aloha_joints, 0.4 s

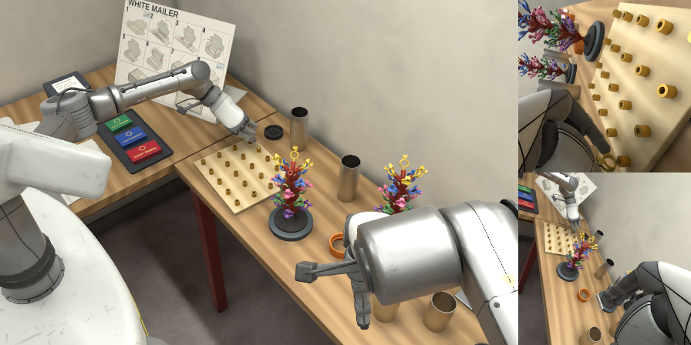R joints 80 96 -49 133 -71 64 -161, 388 -196 389, 0 0 -100, 71 70 0, 104, tips 9 -10 133, 25 112 135, 7 113 135, -11 113 131. L joints 35 62 -31 74 111 -59 -112, 703 457 44, 58 -5 -81, 11 99 1, 12, tips 15 -30 135, 16 -71 136, 7 -47 80, -11 -43 71. Torso joints 721. Base. Camera 69 -405 960, 43 56 -71, 77 -64 -3
[0.617, 1.084, -0.548, 1.294, 1.931, -1.030, -1.950, 0.12, 0.015, -0.030, 0.135, 0.016, -0.071, 0.136, 0.007, -0.047, 0.080, -0.011, -0.043, 0.071, 1.404, 1.669, -0.853, 2.328, -1.239, 1.111, -2.814, 1.00, 0.009, -0.010, 0.133, 0.025, 0.112, 0.135, 0.007, 0.113, 0.135, -0.011, 0.113, 0.131, 0.721, 0.000, 0.000, 0.000]

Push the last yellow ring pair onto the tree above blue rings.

[0.618, 1.084, -0.549, 1.294, 1.930, -1.030, -1.948, 0.00, 0.016, -0.036, 0.135, 0.017, -0.063, 0.136, 0.007, -0.047, 0.080, -0.011, -0.043, 0.071, 1.404, 1.669, -0.853, 2.328, -1.240, 1.111, -2.814, 1.00, 0.009, -0.010, 0.133, 0.025, 0.112, 0.135, 0.007, 0.113, 0.135, -0.011, 0.113, 0.131, 0.721, 0.000, 0.000, 0.000]
